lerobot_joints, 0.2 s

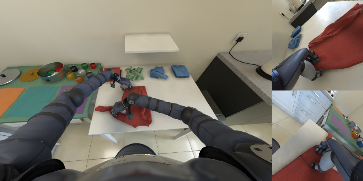R joints 39 15 -72 92 56 -57 -23, 396 98 16, 0 1 -100, 4 100 1, 42, tips 15 18 124, 21 75 126, 4 75 125, -12 76 122, -28 78 109. L joints 62 11 -78 37 106 -58 -76, 626 47 16, 0 0 -100, -7 100 0, 28, tips 15 -25 124, 21 -69 125, 4 -68 125, -12 -69 122, -27 -71 109. Torso joints 739. Base. Camera 124 -5 662, 60 -4 -80, -7 -100 0
{"right_j1.pos": 39.4, "right_j2.pos": 14.9, "right_j3.pos": -72.0, "right_j4.pos": 92.5, "right_j5.pos": 55.6, "right_j6.pos": -57.3, "right_j7.pos": -23.3, "right_grip.pos": 44, "right_thumb_x.pos": 14.8, "right_thumb_y.pos": 18.2, "right_thumb_z.pos": 124.2, "right_index_x.pos": 21.4, "right_index_y.pos": 75.0, "right_index_z.pos": 125.7, "right_middle_x.pos": 4.1, "right_middle_y.pos": 75.1, "right_middle_z.pos": 125.2, "right_ring_x.pos": -12.4, "right_ring_y.pos": 75.5, "right_ring_z.pos": 121.9, "right_little_x.pos": -27.7, "right_little_y.pos": 77.9, "right_little_z.pos": 109.0, "left_j1.pos": 62.5, "left_j2.pos": 10.7, "left_j3.pos": -77.9, "left_j4.pos": 36.6, "left_j5.pos": 106.2, "left_j6.pos": -57.7, "left_j7.pos": -76.2, "left_grip.pos": 29, "left_thumb_x.pos": 14.9, "left_thumb_y.pos": -24.8, "left_thumb_z.pos": 124.2, "left_index_x.pos": 21.1, "left_index_y.pos": -68.6, "left_index_z.pos": 125.0, "left_middle_x.pos": 4.4, "left_middle_y.pos": -67.5, "left_middle_z.pos": 124.8, "left_ring_x.pos": -12.2, "left_ring_y.pos": -69.5, "left_ring_z.pos": 121.9, "left_little_x.pos": -27.1, "left_little_y.pos": -71.2, "left_little_z.pos": 109.2, "t1.pos": 739.2, "forward.pos": 0.0, "left.pos": 0.0, "turn_left.pos": 0.0}

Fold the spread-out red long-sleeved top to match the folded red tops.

{"right_j1.pos": 39.3, "right_j2.pos": 14.9, "right_j3.pos": -72.1, "right_j4.pos": 92.2, "right_j5.pos": 55.5, "right_j6.pos": -57.2, "right_j7.pos": -23.4, "right_grip.pos": 43, "right_thumb_x.pos": 15.0, "right_thumb_y.pos": 18.2, "right_thumb_z.pos": 124.2, "right_index_x.pos": 21.4, "right_index_y.pos": 75.5, "right_index_z.pos": 125.8, "right_middle_x.pos": 4.2, "right_middle_y.pos": 75.4, "right_middle_z.pos": 125.3, "right_ring_x.pos": -12.4, "right_ring_y.pos": 75.6, "right_ring_z.pos": 121.9, "right_little_x.pos": -27.6, "right_little_y.pos": 78.1, "right_little_z.pos": 108.9, "left_j1.pos": 62.3, "left_j2.pos": 10.4, "left_j3.pos": -77.8, "left_j4.pos": 36.0, "left_j5.pos": 106.2, "left_j6.pos": -57.8, "left_j7.pos": -76.5, "left_grip.pos": 31, "left_thumb_x.pos": 15.1, "left_thumb_y.pos": -25.1, "left_thumb_z.pos": 124.3, "left_index_x.pos": 21.1, "left_index_y.pos": -69.2, "left_index_z.pos": 125.1, "left_middle_x.pos": 3.3, "left_middle_y.pos": -69.5, "left_middle_z.pos": 124.8, "left_ring_x.pos": -12.3, "left_ring_y.pos": -69.4, "left_ring_z.pos": 122.0, "left_little_x.pos": -27.0, "left_little_y.pos": -71.1, "left_little_z.pos": 109.2, "t1.pos": 738.8, "forward.pos": 0.0, "left.pos": 0.0, "turn_left.pos": 0.0}
